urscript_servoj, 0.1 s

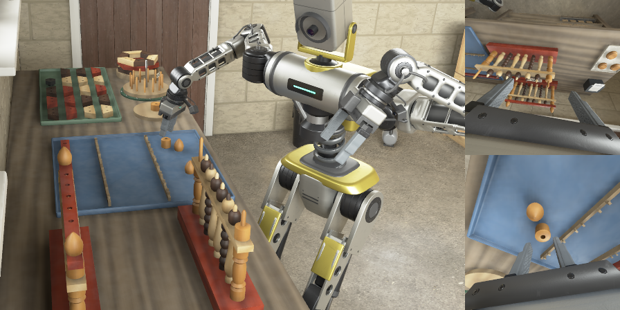R joints 87 140 -115 120 64 -58 59, 96 -575 69, 9 -24 -97, 94 34 0, 42. L joints -16 100 52 122 117 -81 4, 367 274 395, 41 -34 -85, 64 77 0, 110. Torso joints 395. Base. Camera 1392 913 918, -67 -61 -43, -69 72 6
servoj([1.5243, 2.4449, -1.9997, 2.1025, 1.1175, -1.0120, 1.0285]) # right
rq_move(157) # right
servoj([-0.2876, 1.7489, 0.9035, 2.1236, 2.0335, -1.4158, 0.0617]) # left
rq_move(0) # left
set_torso([0.395])
set_base([0.000, 0.000, 0.0000])

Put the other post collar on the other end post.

servoj([1.5204, 2.4324, -2.0144, 2.0976, 1.1073, -0.9974, 1.0431]) # right
set_base([0.000, 0.000, -0.0001])
